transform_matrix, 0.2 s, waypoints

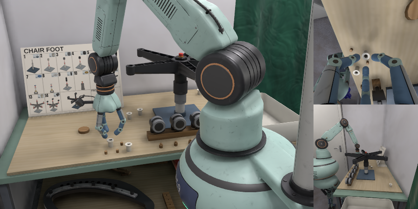R 244 -364 74, 0 0 -100, -66 -75 0, 32, tips 0 -24 147, 21 12 147, -21 12 146. Base. Camera 294 576 581, -21 -89 -40, -97 24 -2
matrix: 0.751 -0.661 0.001 0.244 -0.661 -0.751 -0.002 -0.364 0.002 0.001 -1.000 0.074; gripper: 0.032; thumb: 0.000 -0.024 0.147; index: 0.021 0.012 0.147; middle: -0.021 0.012 0.146
base: 0.000 0.000 0.000

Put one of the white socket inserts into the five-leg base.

matrix: 0.751 -0.660 0.001 0.244 -0.660 -0.751 -0.002 -0.364 0.002 0.001 -1.000 0.059; gripper: 0.033; middle: -0.021 0.012 0.147
